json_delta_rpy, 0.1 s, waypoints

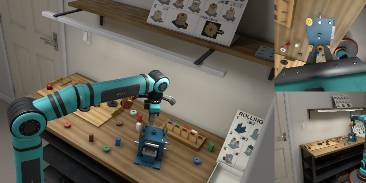R 604 -202 226, 0 1 -100, -75 -67 -1, 24. Base. Camera -253 -735 1014, 68 51 -53, 64 -77 9

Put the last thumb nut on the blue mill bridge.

{"arm": {"position": {"x": 3.4, "y": -75.1, "z": 4.6}, "rotation": {"roll": -1.0, "pitch": 0.3, "yaw": 2.4}, "grip": 0.00}, "base": {"forward": -0.4, "left": 0.4, "turn_left": 0.0}}
